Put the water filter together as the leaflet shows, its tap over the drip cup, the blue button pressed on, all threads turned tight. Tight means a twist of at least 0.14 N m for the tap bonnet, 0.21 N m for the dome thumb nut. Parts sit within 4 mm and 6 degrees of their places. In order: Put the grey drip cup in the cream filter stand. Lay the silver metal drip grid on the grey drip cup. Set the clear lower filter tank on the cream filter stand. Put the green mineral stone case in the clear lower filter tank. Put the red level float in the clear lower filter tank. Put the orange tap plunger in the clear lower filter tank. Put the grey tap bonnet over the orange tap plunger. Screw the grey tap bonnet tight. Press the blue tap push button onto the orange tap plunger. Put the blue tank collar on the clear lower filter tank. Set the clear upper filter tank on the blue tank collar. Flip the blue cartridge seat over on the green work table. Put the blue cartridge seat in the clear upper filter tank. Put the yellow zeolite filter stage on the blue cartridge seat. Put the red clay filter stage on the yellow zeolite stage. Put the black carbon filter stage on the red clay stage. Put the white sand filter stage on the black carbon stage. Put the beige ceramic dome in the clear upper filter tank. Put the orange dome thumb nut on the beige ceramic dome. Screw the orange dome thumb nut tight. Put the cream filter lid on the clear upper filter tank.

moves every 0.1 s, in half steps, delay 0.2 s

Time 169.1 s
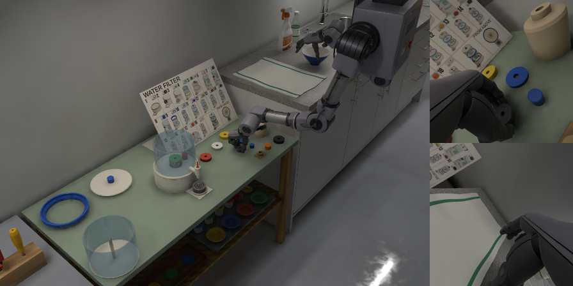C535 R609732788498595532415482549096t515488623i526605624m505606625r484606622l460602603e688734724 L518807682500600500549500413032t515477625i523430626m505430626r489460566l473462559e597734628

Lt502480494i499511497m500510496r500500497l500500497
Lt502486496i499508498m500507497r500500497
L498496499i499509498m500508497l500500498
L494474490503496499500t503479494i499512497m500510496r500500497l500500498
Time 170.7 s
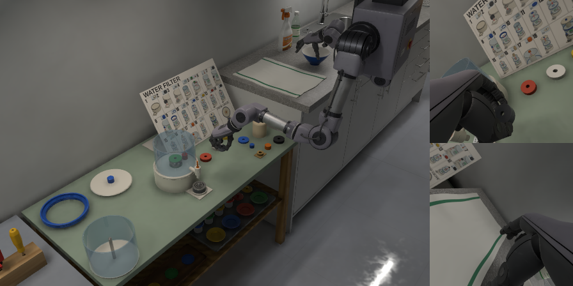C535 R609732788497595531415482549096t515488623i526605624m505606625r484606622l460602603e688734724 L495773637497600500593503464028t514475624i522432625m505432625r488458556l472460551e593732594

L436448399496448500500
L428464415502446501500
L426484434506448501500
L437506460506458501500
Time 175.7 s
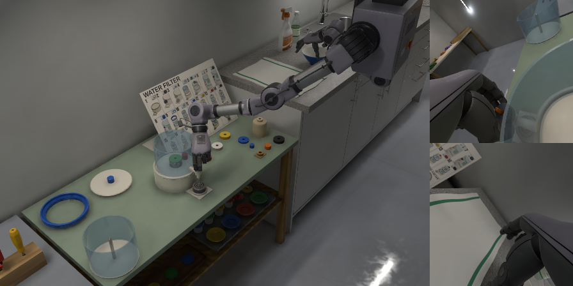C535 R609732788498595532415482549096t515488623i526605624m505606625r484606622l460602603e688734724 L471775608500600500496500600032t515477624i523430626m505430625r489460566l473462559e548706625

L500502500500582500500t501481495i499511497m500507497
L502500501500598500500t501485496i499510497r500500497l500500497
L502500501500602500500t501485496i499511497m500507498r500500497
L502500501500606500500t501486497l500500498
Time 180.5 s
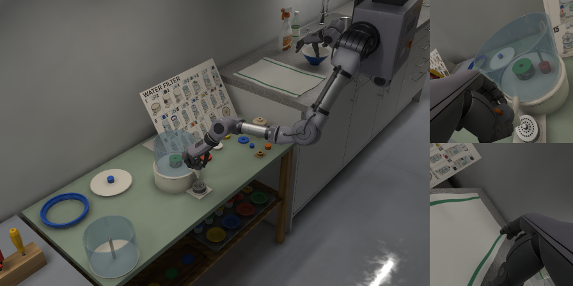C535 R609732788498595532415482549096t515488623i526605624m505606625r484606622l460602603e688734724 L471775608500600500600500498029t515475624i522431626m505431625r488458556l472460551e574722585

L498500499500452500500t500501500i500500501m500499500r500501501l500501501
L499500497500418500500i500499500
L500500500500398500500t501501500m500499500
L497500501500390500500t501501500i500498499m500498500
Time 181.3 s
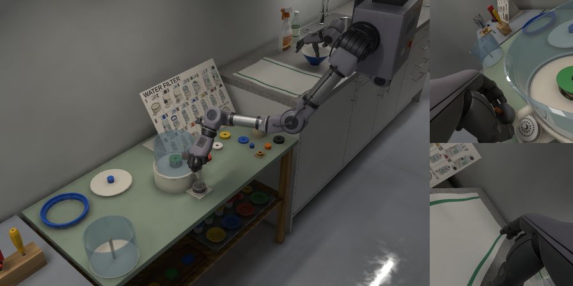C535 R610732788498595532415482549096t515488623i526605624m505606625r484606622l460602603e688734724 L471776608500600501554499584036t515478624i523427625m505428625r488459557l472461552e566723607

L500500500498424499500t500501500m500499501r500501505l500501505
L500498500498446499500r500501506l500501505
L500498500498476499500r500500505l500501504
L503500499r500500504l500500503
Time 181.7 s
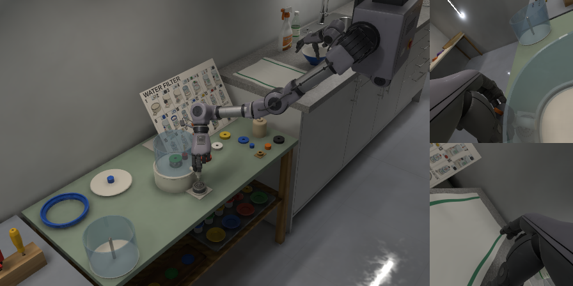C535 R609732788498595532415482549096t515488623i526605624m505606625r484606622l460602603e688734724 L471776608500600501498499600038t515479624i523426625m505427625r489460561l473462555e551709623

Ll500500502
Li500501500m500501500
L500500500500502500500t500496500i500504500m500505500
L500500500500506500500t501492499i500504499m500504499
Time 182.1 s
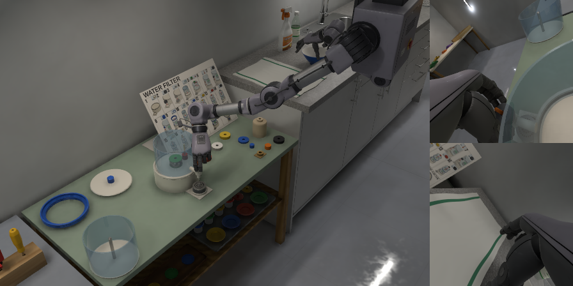C535 R610732788498595532415482549096t515488623i526605624m505606625r484606622l460602603e688734724 L471775608500600500493500600038t515480624i523426625m505426626r489460566l473462559e548705626

L500500500500518500500t500501500i500501500m500501500
L500500500500530500500t500501500m500501500
L501500498500554500500t501489498i499507499m500507498r500500499l500500499
L500502500500582500500t502474493i499513497m500513496r500500497l500500497
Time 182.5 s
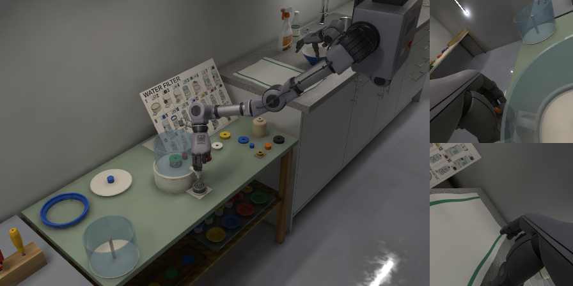C535 R609732788498595532415482549096t515488623i526605624m505606625r484606622l460602603e688734724 L471775608500600500501500600033t515477624i523429625m505429625r489460566l473462559e550707625

L502502501500598500500t503466487i499517495m500517493
L503500499500604500500t502471490i499513496m500514494r500500497
L501500498500606500500t502476493i499512497m500513496r500500497l500500498
L501500498502604501500t501481495i499510498m500510497l500500498
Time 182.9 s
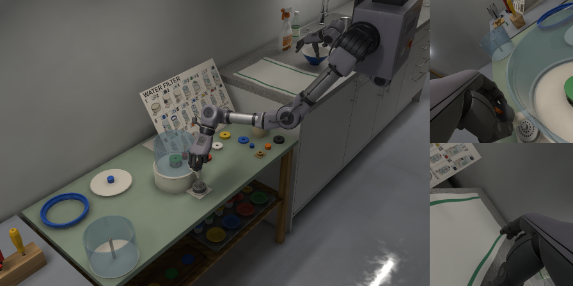C535 R610732788498595531415482549096t515488623i526605624m505606625r484606622l460602603e688734724 L471775608501600500556500583027t515474624i522431625m505432625r489460563l473462556e563720613

L501500498502602501500t501486497i499507499m500508498r500500497l500500498
L501500498502604501500t500490498i500505499m500506498r500499497l500499498
L500500500502576501500t500494498i500504499m500505498l500499498
L500500500502536501500t500496499i500503499m500504499r500499498l500499498
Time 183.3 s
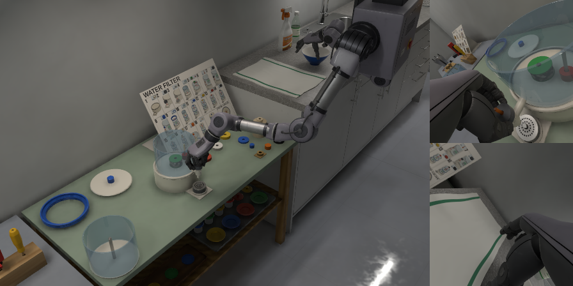C535 R609732788498595531415482549096t515488623i526605624m505606625r484606622l460602603e688734724 L471775608500600499597500524028t515474624i522431625m505431625r489460559l473462554e573724594

Lt499497499i500502499m500503499r500499499l500499499
Li500502500r500499501l500499500
Lt500494499i500503500m500504499r500500501
L500500500501492498500t500497500i500501500m500502500
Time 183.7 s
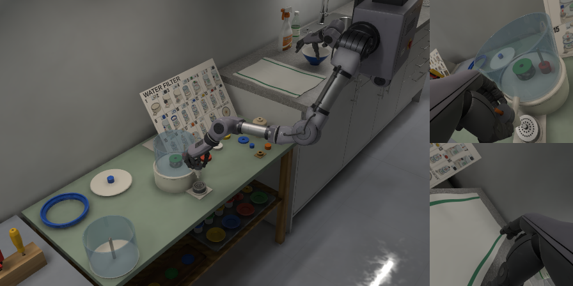C535 R609732788498595532415482549096t515488623i526605624m505606625r484606622l460602603e688734724 L471775608500600500600500499030t515476624i522431625m505431625r488458557l472461552e574722585

L500500500501482498500t501500500i500500499m500499500r500500499l500501500
L500502500500454500500t500501500i500499500r500500499
L501502498500420500500i500499500
L500502500500396500500t500501500i500499500m500499500
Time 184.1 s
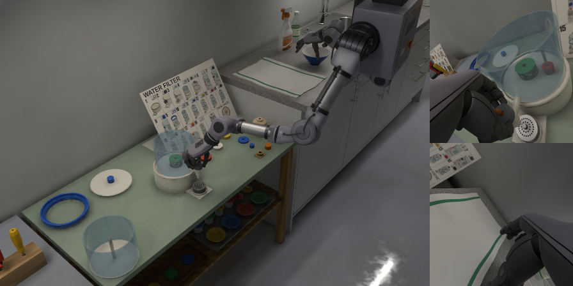C535 R609732788498595532415482549096t515488623i526605624m505606625r484606622l460602603e688734724 L471775608500600500600500508032t515477624i523430625m505430626r488458558l473461553e574722586

L497500501500388500500t500502500i500498500m500498500
L497498501498390499500t500503500i500497500m500497500
L497498501498390499500i500498500
L499498502498398499500i500499500m500498500r500501501
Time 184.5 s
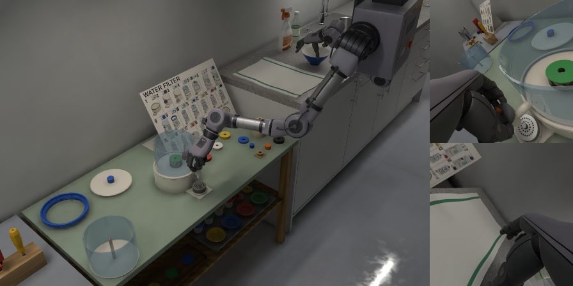C535 R610732788498595532415482549096t515488623i526605624m505606625r484606622l460602603e688734724 L471776608500600502570499571035t515478624i523428625m505429626r488458557l473461552e570724602

L498498504498414499500r500501504l500501503
L500500500498422499500r500501505l500501505
L500498500498448499500r500501506l500501505
L500498500498476499500r500501505l500500504
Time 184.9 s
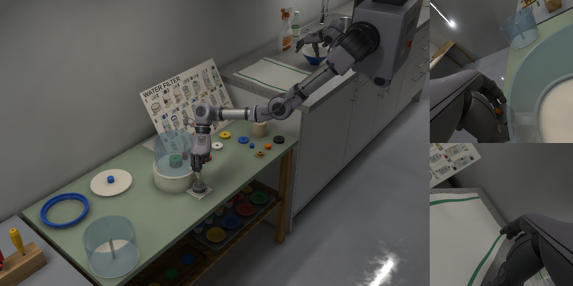C535 R609732788498595532415482549096t515488623i526605624m505606625r484606622l460602603e688734724 L471776608499600501510499600039t515480624i523426625m505426626r489459560l473462554e555714620

L503500499
hold
hold
hold
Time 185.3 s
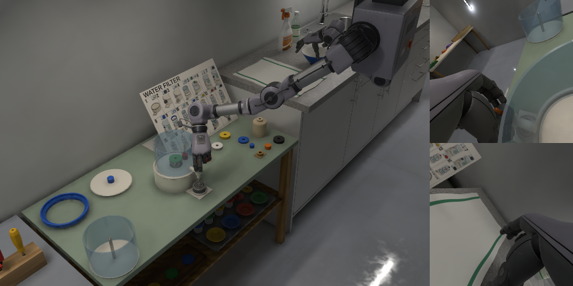C535 R610732788498595532415482549096t515488623i526605624m505606625r484606622l460602603e688734724 L471775608500600500493500600039t515480624i523426625m505426626r489460565l473462559e548705626

hold
L500500500500504500500t500498500i500502500m500503500
L500500500500508500500t500495500i500505500m500505500
L500502500500520500500t500499500i500501500m500501499
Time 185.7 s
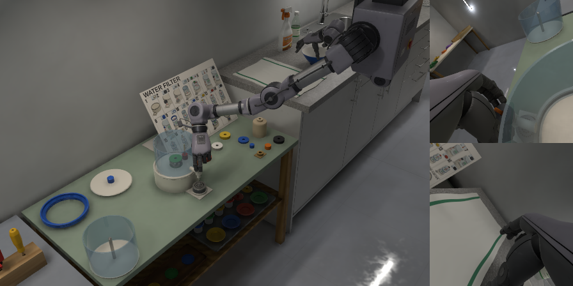C535 R609732788498595532415482549096t515488623i526605624m505606625r484606622l460602603e688734724 L471775608500600500493500600039t515480624i523426625m505426626r489460566l473462559e548705626

L500500500500536500500t501487498i500506499m500506498r500499499l500500499
L503502499500564500500t502476493i499511497m500512496r500500497l500500497
L503502499500588500500t502478494m500511497
L503500499500600500500t501478493m500511496r500500497
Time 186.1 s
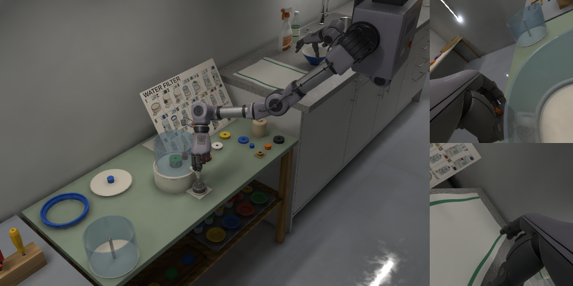C535 R609732788498595532415482549096t515488623i526605624m505606625r484606622l460602603e688734724 L471775608500600500513500599030t515475624i523430625m505430625r489460565l473462559e553711622

L501500498500606500500r500500497l500500498
L501500498500606500500t501480494l500500498
L502500496500606500500t500483495i499508498m500509497r500500497l500500498
L502500496502604501500t500485496i500507499m500507498l500499498
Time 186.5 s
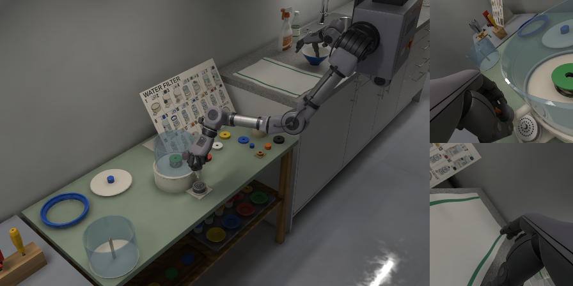C535 R609732788498595531415482549096t515488623i526605624m505606625r484606622l460602603e688734724 L471775608501600500574500567028t516474624i522431625m505431625r489460561l473462555e567723607

L501500498502598501500t500488497i500505499m500506498r500499497l500499498
L501500498502566501500t500490497l500499498
Lt499492498i500504499m500505499r500499498l500499498
Lr500499499
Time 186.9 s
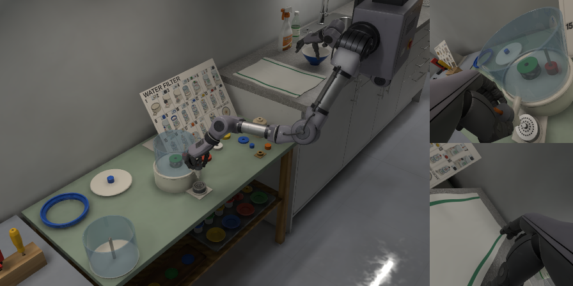C535 R610732788498595531415482549096t515488623i526605624m505606625r484606622l460602603e688734724 L471775608500600499600500504029t516474624i523430625m505430625r488459558l473461553e574723588

Lt500490498i500505499m500506498r500499499l500499499
Lt500491498i500504499m500505498
L500500500500490500500t500497500i500501500m500502500
L500500500500476500500t500501500i500499500m500499500r500501501l500501501
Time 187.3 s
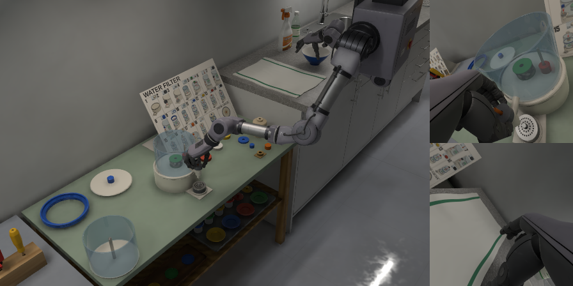C535 R609732788498595532415482549096t515488623i526605624m505606625r484606622l460602603e688734724 L471775608500600500600500499029t515475624i522431625m505430625r488458556l472460551e574722585

L500500500500442500500
L499500497500410500500t501501500i500499500m500499500
L498500499500392500500i500499500m500499500
L497500501500390500500t501502500i500498500m500498500
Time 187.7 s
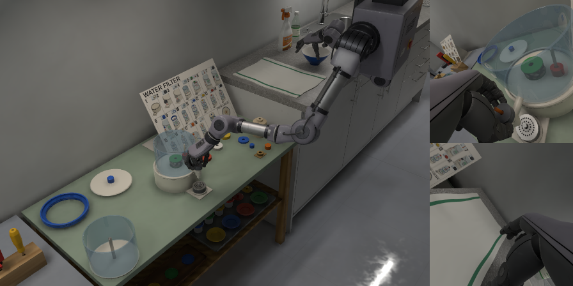C535 R609732788498595532415482549096t515488623i526605624m505606625r484606622l460602603e688734724 L471775608500600500596500527032t514476624i523429625m505429625r488459557l473461552e574724589

L497500501498390499500m500498500
L499498502498390499500i500499500
L499498502498404499500
L497498501498418499500t500501500r500500502l500500502
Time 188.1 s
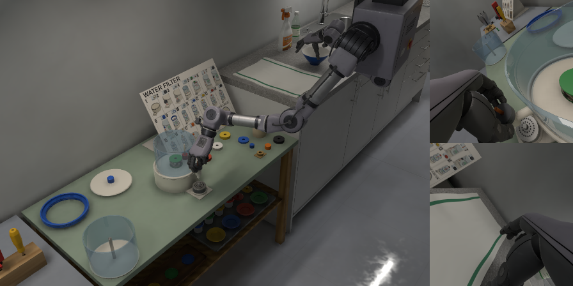C535 R610732788498595532415482549096t515488623i526605624m505606625r484606622l460602603e688734724 L471776608500600501550499587036t515478624i523427625m505427625r488459557l473461552e566722609

L500498500498428499500r500501505l500501504
L499498502498454499500r500501506l500501505
Lt500501500r500501505l500501504
L503500499i500499500r500500504l500500503
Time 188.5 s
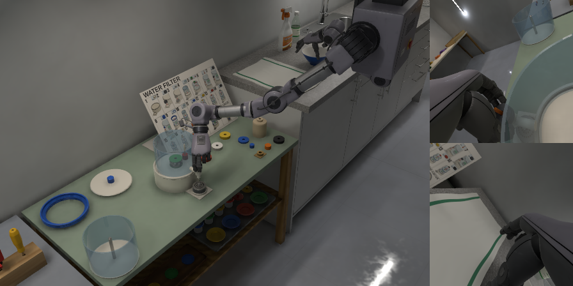C535 R609732788498595532415482549096t515488623i526605624m505606625r484606622l460602603e688734724 L471775608499600501496499600037t515479624i523427625m505427625r489460560l473462555e551708624

Ll500500502
hold
Lt500499500i500501500m500502500r500500501l500500501
L501500498500504500500t500496500i500504500m500504500
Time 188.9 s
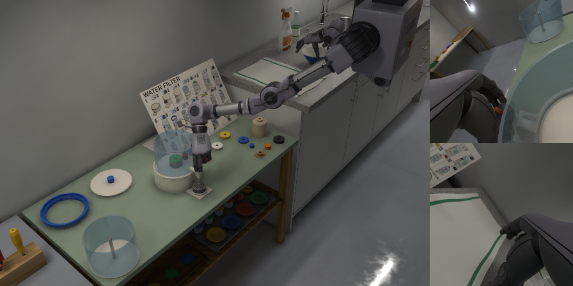C535 R610732788498595532415482549096t515488623i526605624m505606625r484606622l460602603e688734724 L471775608500600500493500600038t515480624i523426625m505427625r489460565l473462559e548705626

L501502498500510500500m500504500
L500502500500522500500t500499500i500499500m500501500
L500500500500536500500t501489498i500504499m500505498r500500499l500500499
L500500500500564500500t502476493i499511497m500512496r500500497l500500497
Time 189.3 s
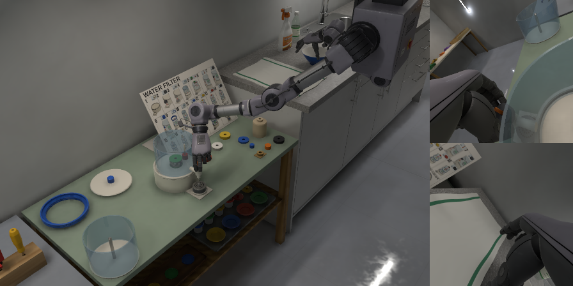C535 R609732788498595532415482549096t515488623i526605624m505606625r484606622l460602603e688734724 L471775608500600500497500600032t515477624i523429625m505430625r489460566l473462559e549706625

L503502499500588500500t503466487i499517495m500517493
L503500499500600500500t502470489i499514496m500515494r500500497
L503500499500604500500t502472491i499514497m500515495r500500497l500500498
L501500498500606500500t501475492i499512497m500514495l500500498
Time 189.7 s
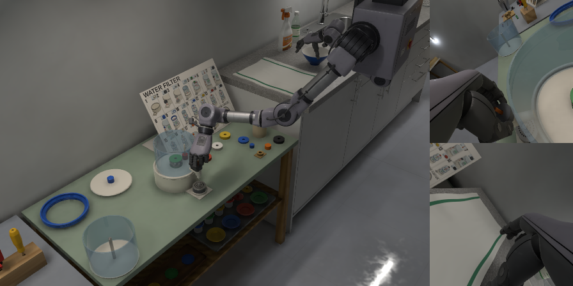C535 R610732788498595531415482549096t515488623i526605624m505606625r484606622l460602603e688734724 L471776608500600500544500590028t516473624i522431624m505431625r489460563l473462557e560718615

L501500498502604501500t501480494i499510498m500511497r500500497l500500498
L501500498502604501500t500485496i500507499m500508498r500499497l500499498
L501500498502600501500t500490497i500504499m500506498l500499498
L501500498502566501500t499493499i500503500m500505499r500499498l500499498
